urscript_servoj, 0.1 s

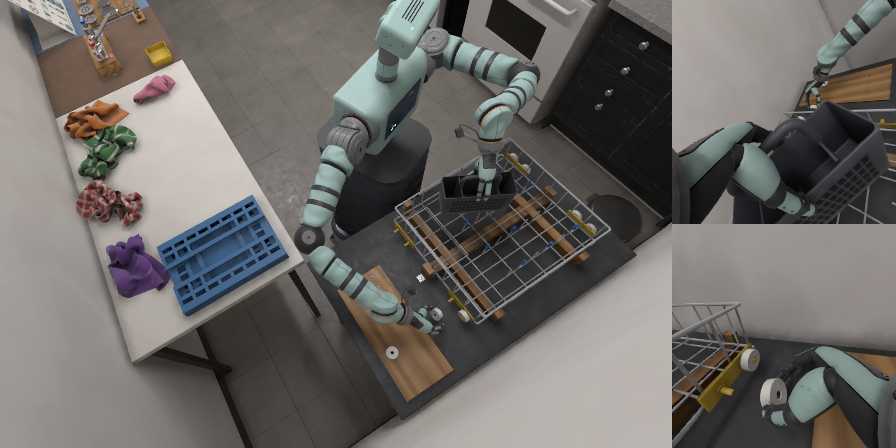R joints 20 76 -29 79 129 -35 26, 525 -446 917, 20 73 -66, 92 -38 -14, 31, tips 13 16 104, 20 59 105, 6 60 105. L joints 96 25 -54 97 101 -96 69, 429 -122 1155, 0 0 -100, -62 78 0, 72, tips 13 3 105, 20 -84 106, 6 -81 105. Torso joints 278. Base. Camera 529 -771 2101, -34 30 -89, 79 61 -10
servoj([0.3563, 1.3311, -0.4990, 1.3868, 2.2499, -0.6190, 0.4587]) # right
rq_move(156) # right
set_thumb([0.013, 0.016, 0.104]) # right
set_index([0.020, 0.059, 0.105]) # right
set_middle([0.006, 0.060, 0.105]) # right
servoj([1.6759, 0.4296, -0.9385, 1.6885, 1.7553, -1.6770, 1.1970]) # left
rq_move(26) # left
set_thumb([0.013, 0.003, 0.105]) # left
set_index([0.020, -0.084, 0.106]) # left
set_middle([0.006, -0.081, 0.105]) # left
set_torso([0.278])
set_base([0.000, 0.000, 0.0000])

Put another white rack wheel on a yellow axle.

servoj([0.2724, 1.2323, -0.3666, 1.3482, 2.4036, -0.6673, 0.3542]) # right
rq_move(204) # right
set_thumb([0.014, 0.028, 0.102]) # right
set_index([0.019, 0.053, 0.104]) # right
set_middle([0.005, 0.054, 0.103]) # right
servoj([1.6769, 0.4299, -0.9384, 1.6881, 1.7565, -1.6778, 1.1971]) # left
rq_move(74) # left
set_thumb([0.013, -0.015, 0.106]) # left
set_index([0.019, -0.079, 0.107]) # left
set_middle([0.006, -0.072, 0.105]) # left
set_base([0.000, 0.000, 0.0002])
